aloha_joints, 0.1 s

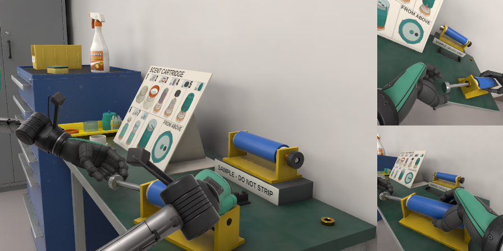R joints -9 28 30 121 90 -58 -17, 458 -290 54, 26 64 -72, 91 9 41, 40, tips 15 20 124, 21 77 125, 4 73 125, -13 68 121, -28 71 109. L joints 55 52 -70 128 23 -34 117, 448 -41 54, -5 -89 -46, -99 -3 17, 48, tips 15 -15 124, 21 -78 125, 4 -78 125, -12 -79 122, -27 -81 109. Torso joints 149. Base. Camera 5 -769 342, 67 72 -20, 73 -68 0
[0.954, 0.916, -1.220, 2.242, 0.406, -0.593, 2.035, 0.50, 0.015, -0.015, 0.124, 0.021, -0.078, 0.125, 0.004, -0.078, 0.125, -0.012, -0.079, 0.122, -0.027, -0.081, 0.109, -0.164, 0.494, 0.530, 2.113, 1.568, -1.007, -0.289, 0.42, 0.015, 0.020, 0.124, 0.021, 0.077, 0.125, 0.004, 0.073, 0.125, -0.013, 0.068, 0.121, -0.028, 0.071, 0.109, 0.149, 0.000, 0.000, 0.000]

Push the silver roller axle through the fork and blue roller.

[0.926, 0.935, -1.207, 2.241, 0.386, -0.551, 2.050, 0.50, 0.015, -0.015, 0.124, 0.021, -0.078, 0.125, 0.004, -0.079, 0.126, -0.012, -0.079, 0.122, -0.027, -0.080, 0.109, -0.165, 0.495, 0.531, 2.114, 1.569, -1.007, -0.287, 0.27, 0.017, 0.047, 0.117, 0.020, 0.060, 0.122, 0.004, 0.064, 0.123, -0.013, 0.067, 0.121, -0.028, 0.071, 0.109, 0.149, 0.000, 0.000, 0.000]
